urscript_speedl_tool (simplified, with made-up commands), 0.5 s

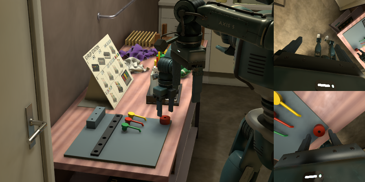R 124 817 1723, 0 100 0, 73 -1 68, 58. L 129 446 1077, 0 100 0, -33 0 95, 110. Base. Camera 884, 0 39 92, 100 0 0

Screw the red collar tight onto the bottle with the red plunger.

right: speedl(in_tool([-0.002, -0.001, 0.018, 0.01, 0.00, 0.00]), a=5)
right: rq_move(120)
left: speedl(in_tool([0.000, 0.000, 0.000, 0.00, 0.00, 0.00]), a=5)
left: rq_move(0)
set_base([0.000, 0.000, 0.000])
